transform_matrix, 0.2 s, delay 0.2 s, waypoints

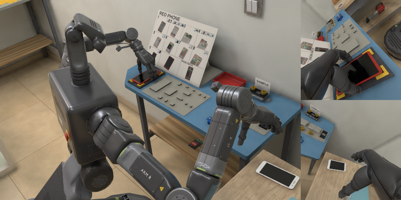R 430 -425 248, 0 0 -100, 100 0 0, 96, tips 15 -12 123, 21 106 124, 4 106 125, -13 107 122, -28 104 102. L 439 417 21, 0 -1 -100, -26 97 -1, 84, tips 15 3 124, 24 -97 125, 7 -96 125, -10 -40 65, -21 -39 58. Base. Camera -128 -988 993, 30 74 -60, 88 -45 -12
right matrix: 0.000 1.000 -0.002 0.430 1.000 0.000 0.001 -0.425 0.001 -0.002 -1.000 0.248; gripper: 0.096; thumb: 0.015 -0.012 0.123; index: 0.021 0.106 0.124; middle: 0.004 0.106 0.125; ring: -0.013 0.107 0.122; little: -0.028 0.104 0.102
left matrix: -0.966 -0.259 -0.002 0.439 -0.259 0.966 -0.015 0.417 0.006 -0.014 -1.000 0.021; gripper: 0.084; thumb: 0.015 0.003 0.124; index: 0.024 -0.097 0.125; middle: 0.007 -0.096 0.125; ring: -0.010 -0.040 0.065; little: -0.021 -0.039 0.058
base: 0.000 0.000 0.000

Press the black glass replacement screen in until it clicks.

right matrix: 0.000 1.000 -0.001 0.430 1.000 0.000 0.001 -0.424 0.001 -0.001 -1.000 0.248
left matrix: -0.968 -0.251 0.000 0.443 -0.251 0.968 -0.015 0.402 0.004 -0.014 -1.000 0.033; index: 0.024 -0.096 0.125; ring: -0.010 -0.040 0.066
base: 0.000 0.000 -0.001
